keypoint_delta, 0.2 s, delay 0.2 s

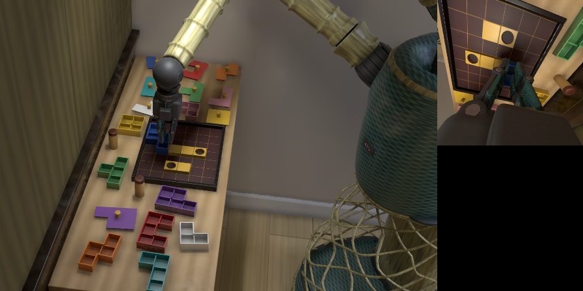R -74 1191 1417, 0 100 1, -99 0 11, 15. Camera 1291, 5 65 76, 100 -7 0

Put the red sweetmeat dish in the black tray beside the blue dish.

R483499388501501498501501500
